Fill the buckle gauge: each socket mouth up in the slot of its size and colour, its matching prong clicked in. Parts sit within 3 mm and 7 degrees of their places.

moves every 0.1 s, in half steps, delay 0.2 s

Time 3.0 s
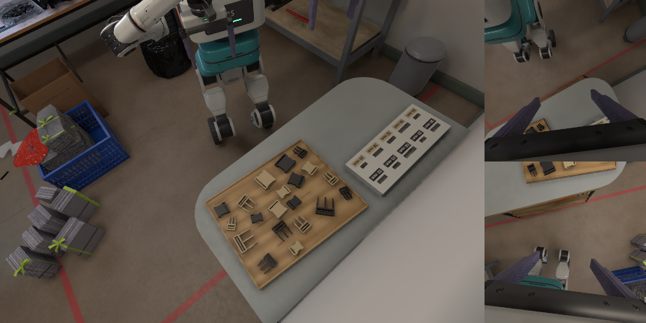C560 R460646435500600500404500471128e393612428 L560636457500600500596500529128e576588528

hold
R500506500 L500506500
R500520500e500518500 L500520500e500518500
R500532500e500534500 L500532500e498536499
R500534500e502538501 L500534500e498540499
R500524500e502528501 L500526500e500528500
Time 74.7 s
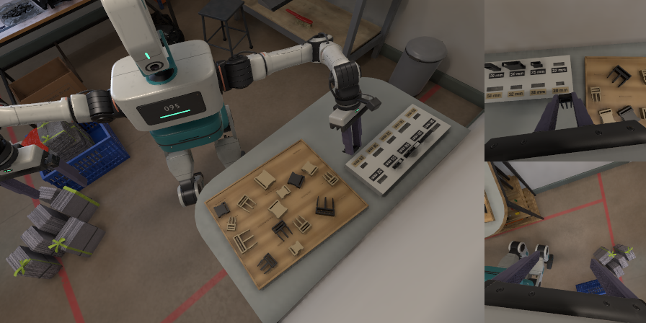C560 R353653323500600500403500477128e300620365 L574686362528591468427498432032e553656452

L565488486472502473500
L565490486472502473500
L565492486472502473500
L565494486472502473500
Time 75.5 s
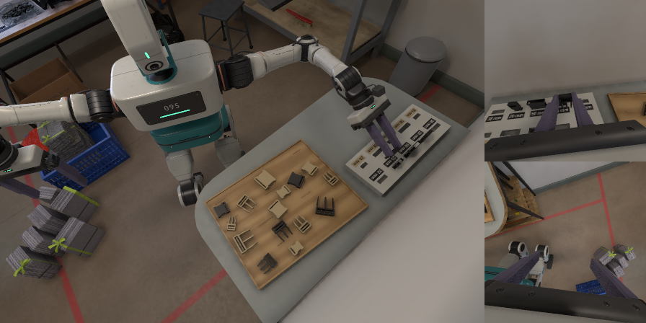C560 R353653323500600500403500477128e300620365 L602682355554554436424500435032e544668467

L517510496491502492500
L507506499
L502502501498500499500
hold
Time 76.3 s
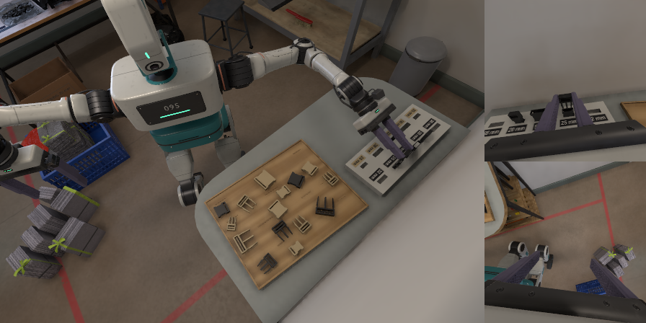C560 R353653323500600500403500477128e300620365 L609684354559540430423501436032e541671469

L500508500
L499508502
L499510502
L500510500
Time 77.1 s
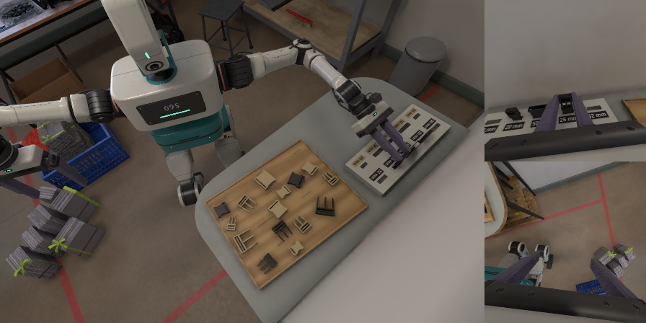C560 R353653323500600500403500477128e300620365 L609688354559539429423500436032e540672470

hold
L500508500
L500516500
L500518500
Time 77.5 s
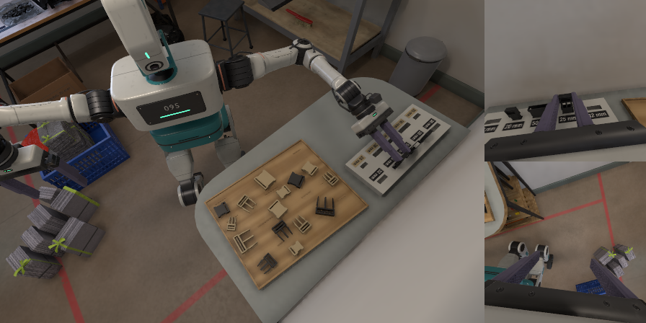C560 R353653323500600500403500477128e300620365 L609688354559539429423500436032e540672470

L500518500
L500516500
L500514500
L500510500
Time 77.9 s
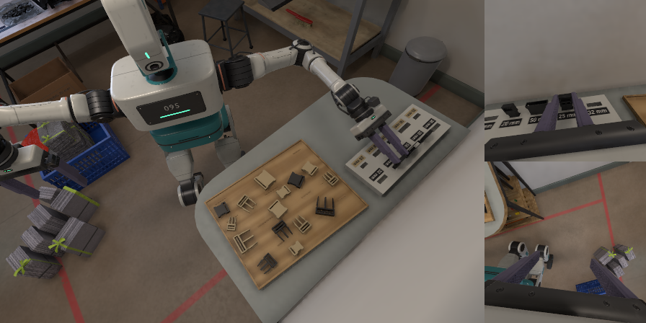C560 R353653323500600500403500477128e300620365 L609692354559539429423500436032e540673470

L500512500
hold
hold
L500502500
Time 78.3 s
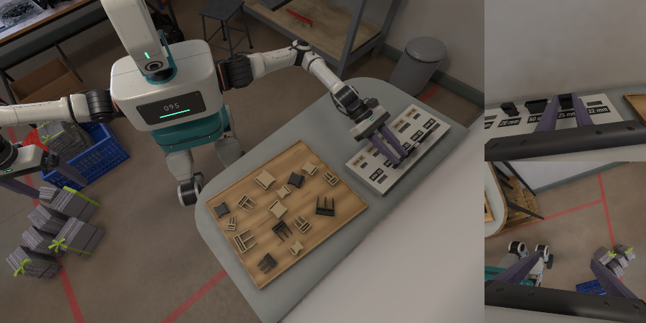C560 R353653323500600500403500477128e300620365 L609693354559538429423500436032e539674470

L500492500
hold
hold
L500498500
hold
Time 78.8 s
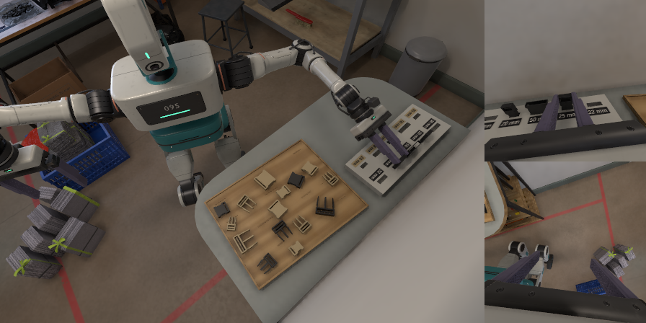C560 R353653323500600500403500477128e300620365 L609692354559539429423500436032e540673470

hold
hold
L499504502
L499506502500500500514
L500506500500500500508
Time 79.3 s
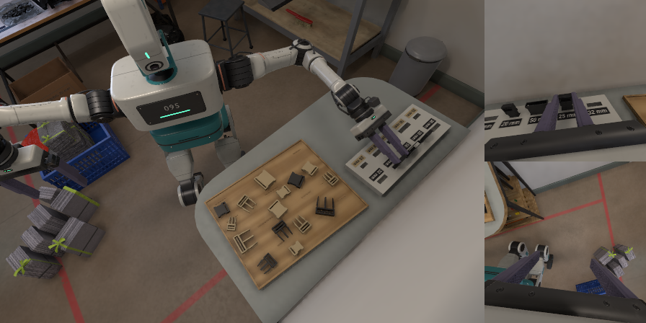C560 R353653323500600500403500477128e300620365 L609692354559539429423500436032e540673470

hold
hold
hold
hold
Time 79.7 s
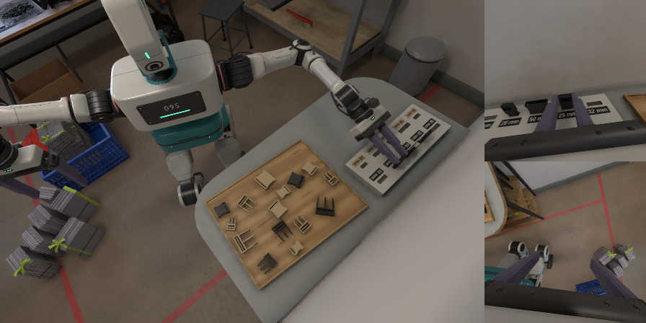C560 R353653323500600500403500477128e300620365 L609693354559539429423500436032e540673470

hold
hold
L496490505
L490480509
L477478508506506502500e496492509
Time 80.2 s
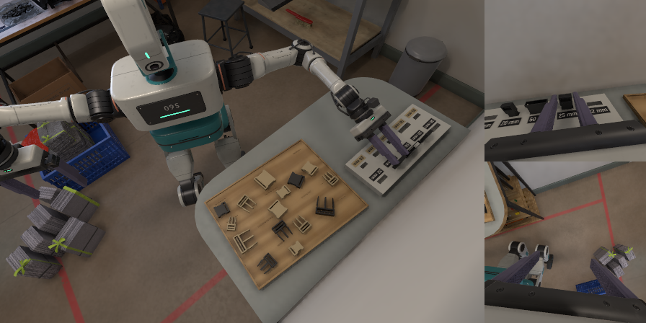C560 R353653323500600500403500477128e300620365 L609692354559539429423500436040e540673470

L461480499510512507507
L443486491515518511500
L428492485518524514500
L423498483521526513500e514472493
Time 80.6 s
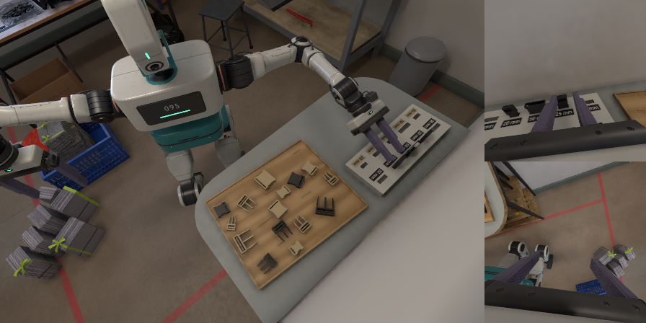C560 R353653323500600500403500477128e300620365 L603688355553545428419501441040e539671472

L421498482523528512500e519480482
L420500479523528512500e523480477
L420500479523526512500e526480470
L422502480524526510500e528478464
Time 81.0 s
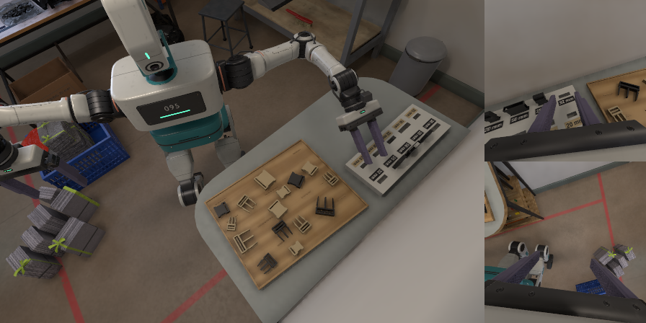C560 R353653323500600500403500477128e300620365 L586687351534560428409501458047e542665471

L422500480525528508500e529478456
L421502482526528506500
L422502480526526506500
L422504480526526505500
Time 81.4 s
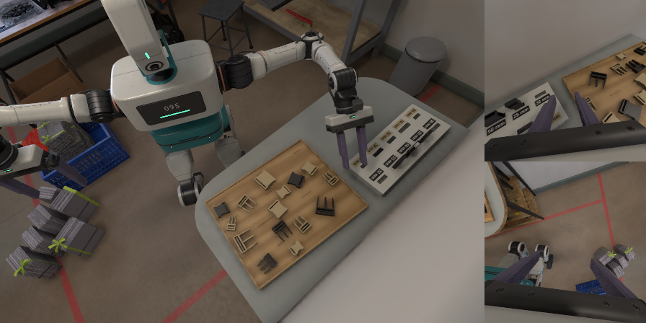C560 R353653323500600500403500477128e300620365 L568687347515575435403501478047e548661463

L422502480524526504500
L419502481525528502500
L420504479526528500500
L422504478526526500500
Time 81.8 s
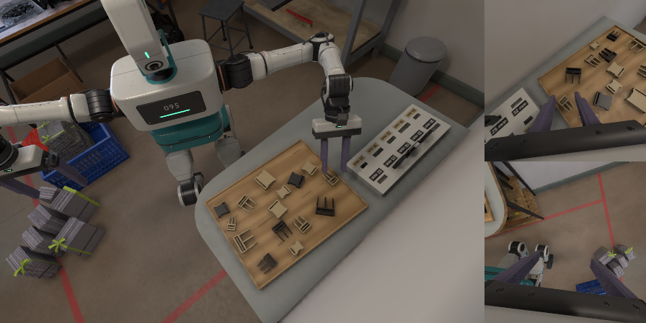C560 R353653323500600500403500477128e300619365 L551688343502586449400501497047e554654450

L422504480525526498500
L421504482526526496500
L422504480526526496500
L420504479524526495500
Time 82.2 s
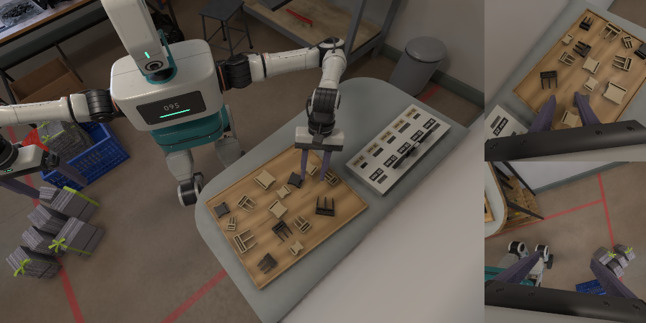C560 R353653323500600500403500477128e300619365 L533689339495594468402501518047e558647432

L420506479522526494500e483466402
L422506480523528492500e473462400
L422504480524528490500
L422506480523526488500
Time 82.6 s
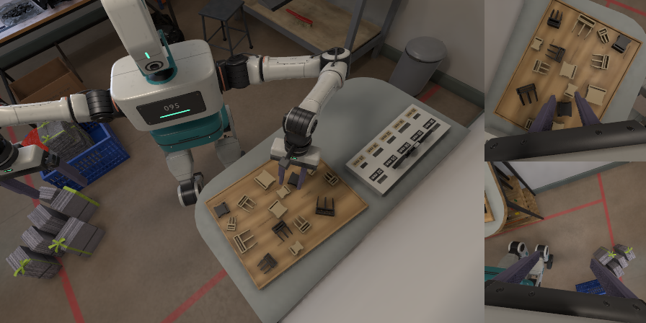C560 R353653323500600500403500477128e300619365 L516690334495599487407500537047e556640410

L422506480521526487500
L422508480521526487500
L420508479521526487500
L420508479519526486500
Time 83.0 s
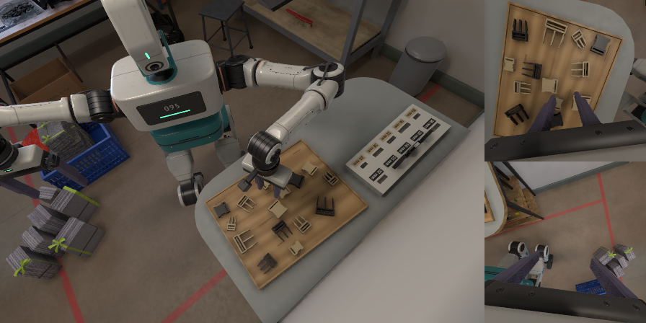C560 R353653323500600500403500477128e300620365 L499691330504600504417501556047e546633387

L421508482520528484500e405472421
L421510482518528484500e390452432
L420508479516526483500e382456441
L422510480514526482500e374468449
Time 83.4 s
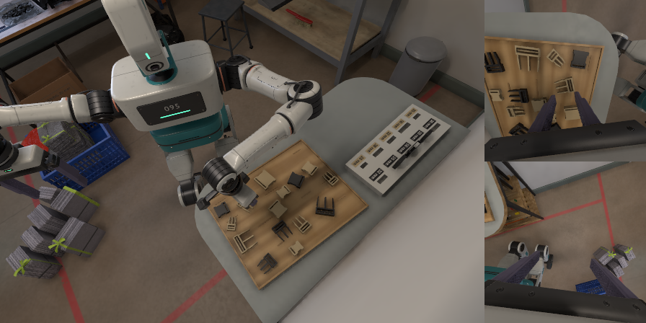C560 R353653323500600500403500477128e300620365 L481693326518597518430500571047e527629367

L426514480512526481500e370480458
L436514482510522482500e384492471
L447514486508518486500e407508478
L465514491506514492500
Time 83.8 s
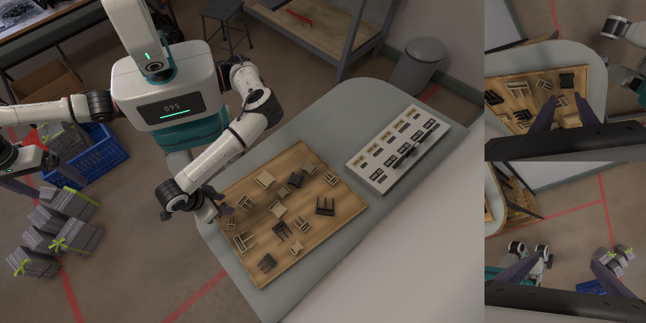C560 R353653323500600500403500477128e300620365 L466695322533591523443500582047e499621356

L478512495503510493500
L490508498
hold
hold
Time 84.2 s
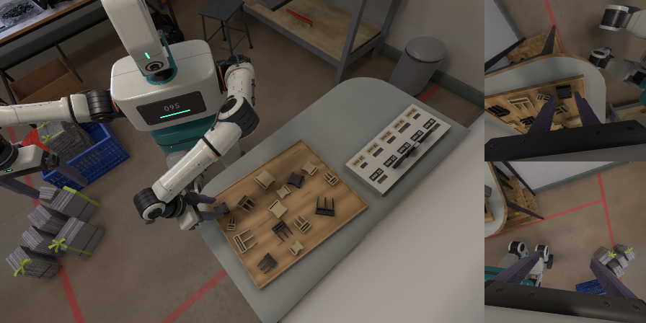C560 R353653323500600500403500477128e300620365 L457698320544587524453500588047e484624352

hold
L501510498
L503520497
L503524497
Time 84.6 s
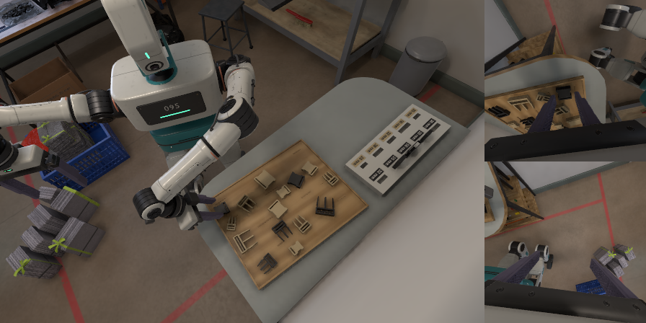C560 R353653323500600500403500477128e300620365 L457698320544587523453500588047e484624352

L503522499
L500516500
L500510500
hold
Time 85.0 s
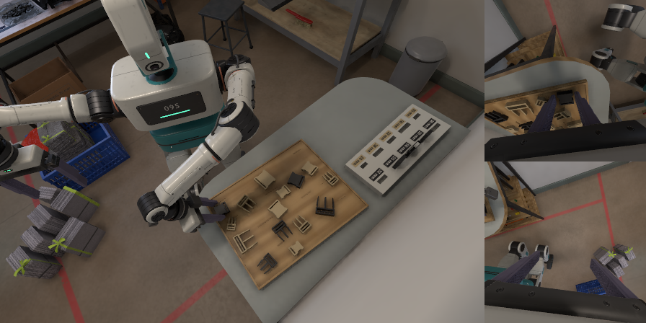C560 R353653323500600500403500477128e300620365 L458703320544587523453500588047e484626351

hold
L500500500500500500460
L500500500500500500460
L500500500500500500460
L500500500500500500461
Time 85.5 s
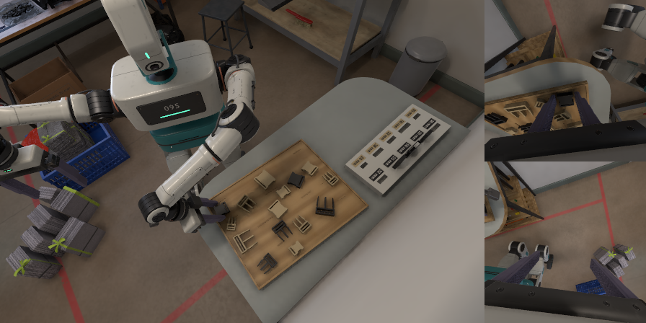C560 R353653323500600500403500477128e300620365 L458704320544587523453500588047e484627351

L500498500
L500492500
L500484500
L500480500
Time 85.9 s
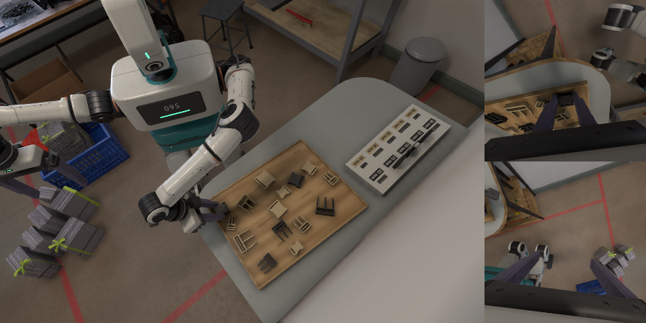C560 R353653323500600500403500477128e300620365 L458704320544587523453500588039e484627351

L500480500
L500486500
hold
hold
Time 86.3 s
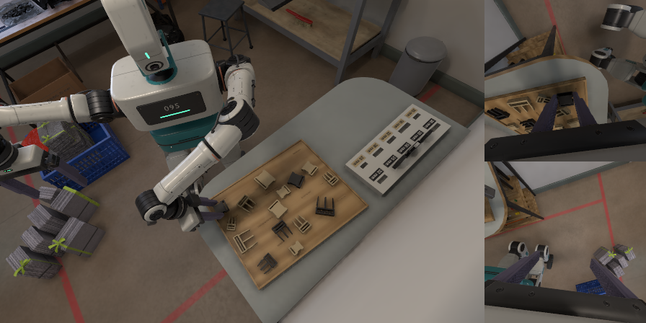C560 R353653323500600500403500477128e300620365 L458700320544587523453500588039e484625352

hold
L510494502498496504500
L522488505497490507500
L538486507493484512500
L551488508491480516500
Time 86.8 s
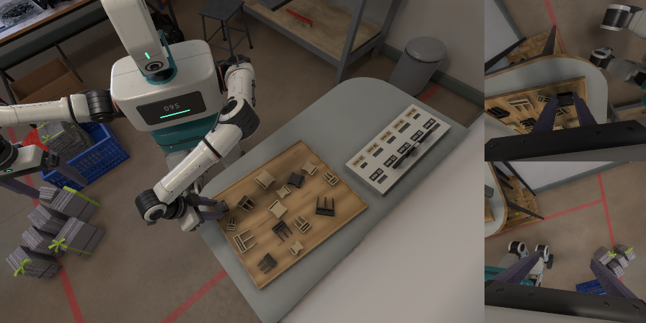C560 R353653323500600500403500477128e300620365 L459699320543587524452500588039e485624352

L565486510488476519500
L573488511486472518500
L577488513483472519500
L579490514483472519500e603488570
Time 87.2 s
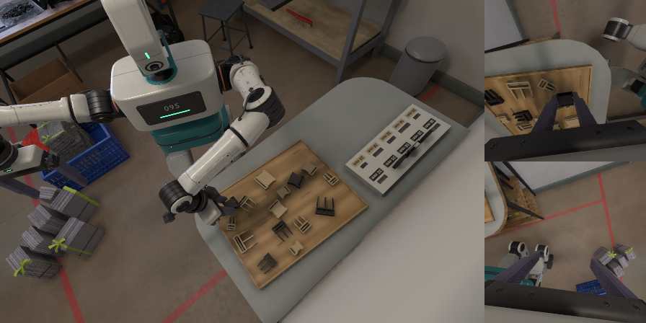C560 R353653323500600500403500477128e300620365 L470696321530593522440500580039e504620357

L579490514482472516500
L577490513483470515500
L579492514481470514500
L579492514479472513500
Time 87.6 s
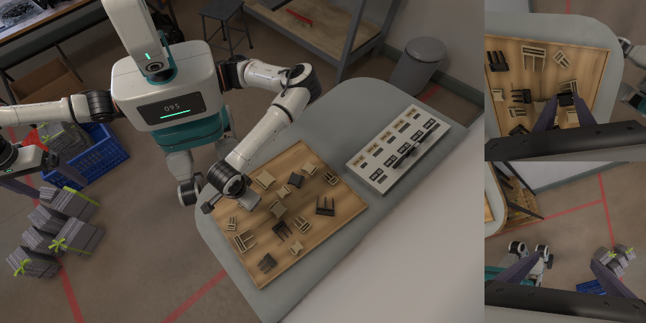C560 R353653323500600500403500477128e300620365 L487694324512598514424500565039e527618372

L579492514477472512500
L577494513478472510500
L579496514479472509500
L579494514477470508500e543534594
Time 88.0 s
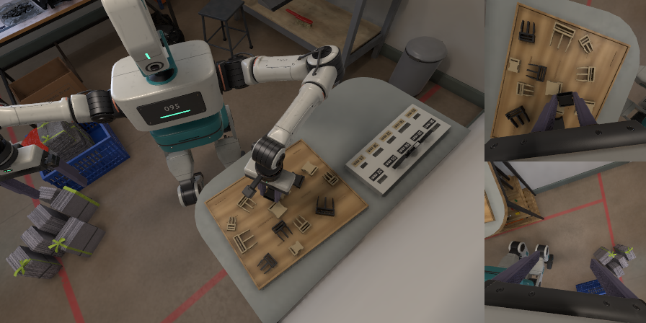C560 R353653323500600500403500477128e300620365 L504692327500600499411500546039e544622391

L579494514475470507500e536538595
L577494513476472505500
L579496514477472503500
L579496514475472502500
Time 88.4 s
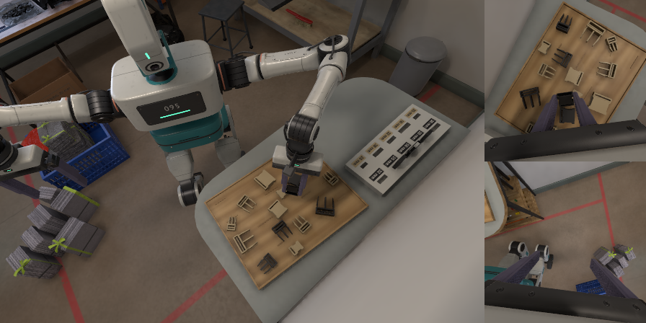C560 R353653323500600500403500477128e300620365 L521691330495598480403500526039e554630412

L579496514474470500500
L579496514474470500500
L579496514475472498500
L580496512476472496500
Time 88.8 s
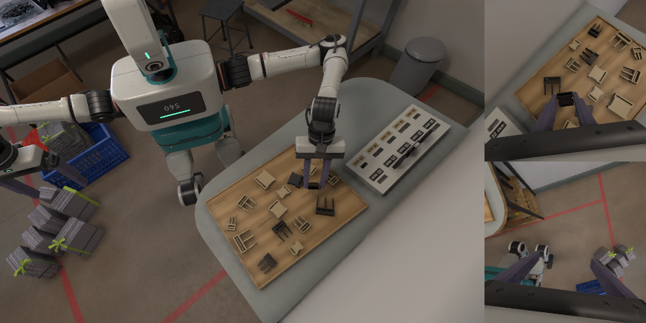C560 R353653323500600500403500477128e300620365 L538690333499592461400500504039e558643430

L577498513476470496500
L577498513476470494500e483558549
L579500514475470492500e481554546
L580498512475472492500e479544543
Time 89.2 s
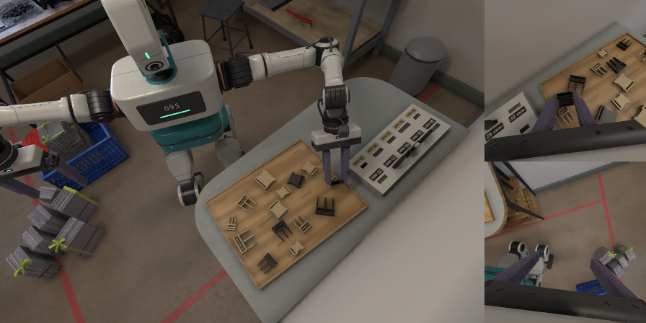C560 R353653323500600500403500477128e300620365 L554689335509584447401501485039e556655444

L579500514476472490500e478538541
L579500514477470488500e479536535
L577504513477470488500e480532526
L575504512479472487500
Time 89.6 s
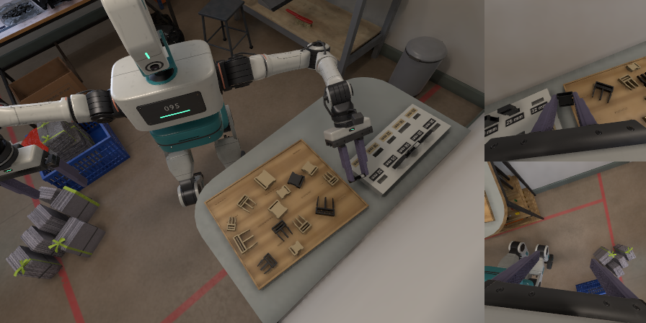C560 R353653323500600500403500477128e300620365 L571689338526572436407501464039e552665453

L564506512481476488500
L552508511485480489500
L536510507491484492500
L523510503494490493500
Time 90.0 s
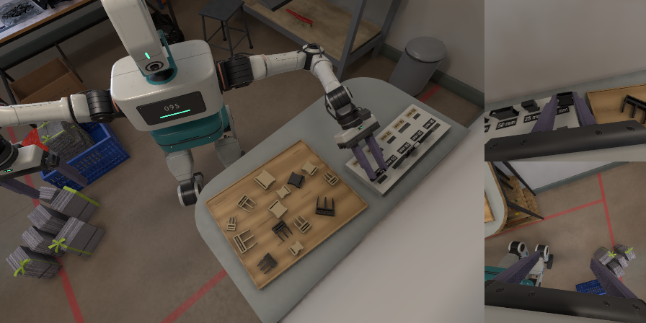C560 R353653323500600500403500477128e300620365 L588690341546558433417501444039e548671459

L510506502
L502502501498498499500
hold
hold
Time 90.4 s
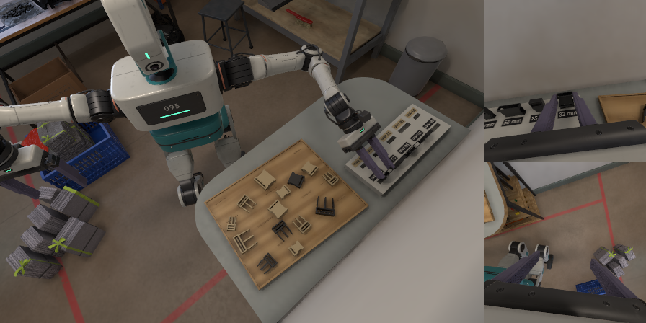C560 R353653323500600500403500477128e300620365 L595692342555551434423501436039e547672460

L500504500
L500508500
L500510500
L500510500
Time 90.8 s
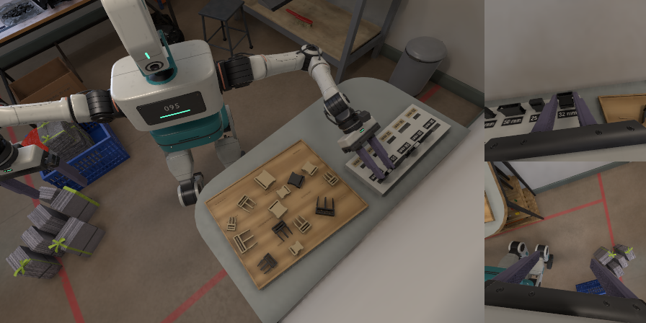C560 R353653323500600500403500477128e300620365 L595692342556550434423501436039e547672460

L500510500
L500510500e497510501
L500512500
L500516500
